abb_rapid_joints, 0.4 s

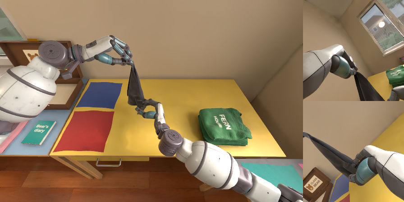R joints 43 35 -58 121 145 45 -28, 636 57 898, 50 85 -19, 86 -50 1, 27, tips 21 34 153, 30 81 154, 6 82 154. L joints 60 48 -27 112 118 -44 -48, 679 97 1142, 24 -73 -64, -20 61 -77, 0, tips 18 -54 152, 31 -62 155, 5 -60 153. Torso joints 465. Base. Head 0 48. Camera 203 0 1422, 67 0 -74, 0 -100 0
T_ROB_R: MoveAbsJ [43.3,35.4,-58.0,120.7,145.5,44.9,-27.8], vmax, fine, tool0;
T_ROB_R: g_MoveTo 26.5;
T_ROB_R: Set_thumb [21.5,34.5,153.0];
T_ROB_R: Set_index [29.9,81.2,154.4];
T_ROB_R: Set_middle [5.7,81.7,154.3];
T_ROB_L: MoveAbsJ [60.4,48.4,-26.6,111.7,117.6,-43.5,-47.5], vmax, fine, tool0;
T_ROB_L: g_MoveTo 0.0;
T_ROB_L: Set_thumb [18.1,-53.6,152.4];
T_ROB_L: Set_index [30.6,-61.8,154.7];
T_ROB_L: Set_middle [5.1,-60.1,153.2];
Set_torso [464.6];
Set_base [0.0,0.0,0.0];
Set_head [0.1,48.0];

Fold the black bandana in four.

T_ROB_R: g_MoveTo 26.7;
T_ROB_R: Set_thumb [21.6,34.3,153.1];
T_ROB_R: Set_index [29.8,80.7,154.4];
T_ROB_L: Set_thumb [25.5,-85.5,137.2];
T_ROB_L: Set_index [28.1,-38.1,143.4];
T_ROB_L: Set_middle [6.6,-51.1,148.3];
Set_base [0.0,0.1,0.0];
Set_head [0.2,48.0];
